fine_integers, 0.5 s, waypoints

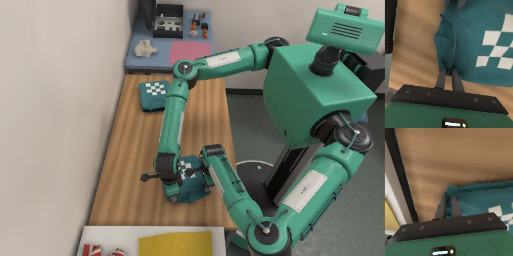R 594 129 25, -8 15 -98, 0 -99 -15, 13. L 452 114 26, 5 9 -100, -1 -100 -9, 16. Base. Camera 684 582 999, -20 -62 -76, -97 25 5
59447,12855,2481,-29849,-129,1252,1321,45223,11430,2569,-30539,191,-743,1579,0,0,0

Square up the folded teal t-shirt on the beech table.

59414,12442,2293,-31208,-46,1346,405,45166,10948,2467,-31387,153,-694,0,-2,-18,0
